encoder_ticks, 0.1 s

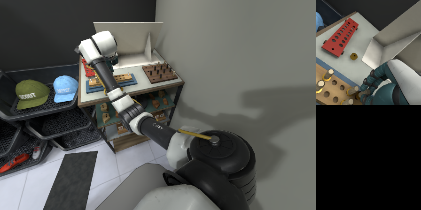R joints 61 1 80 -14 -96 15, 667 -286 87, 4 -4 -100, 92 -39 5, 3, tips 15 38 124, 24 56 125, 6 57 125, -10 42 57, -22 41 52. Torso joints 244. Base. Head -46 45. Camera 110 -61 456, 40 -51 -76, -71 -70 9
2741,2061,2963,1884,952,2219,3,15,38,124,24,56,125,6,57,125,-10,42,57,-22,41,52,244,0,0,2048,1527,2556

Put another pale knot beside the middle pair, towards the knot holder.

2740,2055,2957,1872,957,2208,0,15,46,122,23,52,124,6,53,124,-10,42,57,-21,41,53,244,0,0,2048,1527,2556
